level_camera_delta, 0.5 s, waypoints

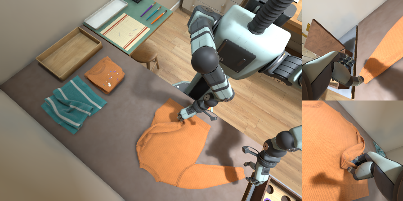R 237 800 213, -1 100 0, -93 -1 -36, 0, tips 15 41 100, 19 51 105, 5 49 105, -11 43 102. L 502 735 -59, 0 100 0, -2 0 100, 44, tips 12 -11 104, 18 -67 105, 3 -67 105, -10 -68 102. Base. Camera 1616, 6 93 37, 100 -7 0

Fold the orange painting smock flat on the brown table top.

R468434506500498500500t504528480i497473486m499490494r500501500 L500500500500500500501t500500500i500500500m500500500r500500500 B500500500
